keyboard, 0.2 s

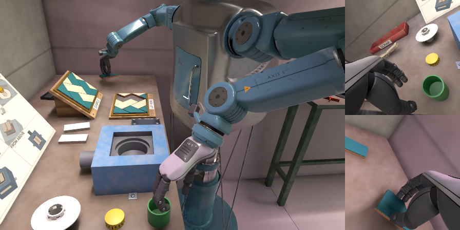R -361 423 1283, 0 100 1, -64 -1 77, 33, tips 14 25 124, 24 72 126, 6 75 125. L 23 378 347, 0 100 0, 77 0 64, 42, tips 15 -18 124, 23 -75 125, 7 -75 126. Base. Camera 490, 2 47 88, 100 -5 0

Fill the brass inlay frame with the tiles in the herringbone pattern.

R> d18 r2 s35 q14 x15
